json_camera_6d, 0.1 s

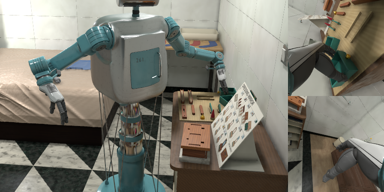R -356 82 1365, -1 92 38, 65 30 -70, 96, tips 15 -12 123, 21 106 124, 4 106 125. L 540 -44 2207, 33 89 33, 8 -37 93, 81, tips 15 2 125, 21 -94 126, 4 -94 125. Base. Camera 832, 1 -93 -38
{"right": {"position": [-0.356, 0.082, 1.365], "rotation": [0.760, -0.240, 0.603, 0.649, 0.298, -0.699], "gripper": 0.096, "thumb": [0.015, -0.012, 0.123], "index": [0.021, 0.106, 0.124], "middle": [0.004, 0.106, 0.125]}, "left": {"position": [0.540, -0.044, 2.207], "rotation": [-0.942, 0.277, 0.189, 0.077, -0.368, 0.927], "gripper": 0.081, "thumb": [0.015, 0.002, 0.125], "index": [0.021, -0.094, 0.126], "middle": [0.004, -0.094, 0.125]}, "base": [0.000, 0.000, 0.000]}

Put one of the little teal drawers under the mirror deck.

{"right": {"position": [-0.356, 0.082, 1.365], "rotation": [0.760, -0.240, 0.604, 0.650, 0.298, -0.699], "gripper": 0.096, "thumb": [0.015, -0.012, 0.123], "index": [0.021, 0.106, 0.124], "middle": [0.004, 0.106, 0.125]}, "left": {"position": [0.540, -0.045, 2.206], "rotation": [-0.943, 0.276, 0.187, 0.076, -0.369, 0.926], "gripper": 0.066, "thumb": [0.017, -0.015, 0.126], "index": [0.021, -0.083, 0.127], "middle": [0.004, -0.088, 0.125]}, "base": [0.000, 0.000, 0.000]}
